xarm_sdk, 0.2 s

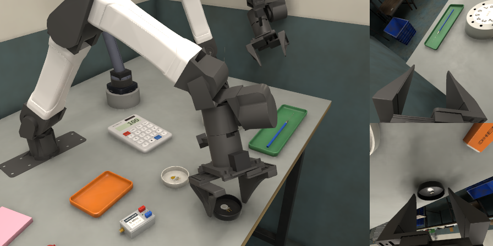R 504 -172 815, 41 -16 -90, 39 92 1, 75. L 303 346 913, 66 -36 -66, -74 -48 -47, 75. Camera 766 -588 1286, -57 64 -51, 75 66 -1
right.set_servo_cartesian([504.0, -172.4, 815.5, 179.2, 26.0, 156.9])
right.set_gripper_position(850)
left.set_servo_cartesian([302.8, 346.3, 913.4, -144.3, -35.8, -79.5])
left.set_gripper_position(850)

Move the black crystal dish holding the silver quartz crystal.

right.set_servo_cartesian([507.7, -172.9, 816.5, 179.0, 27.0, 156.6])
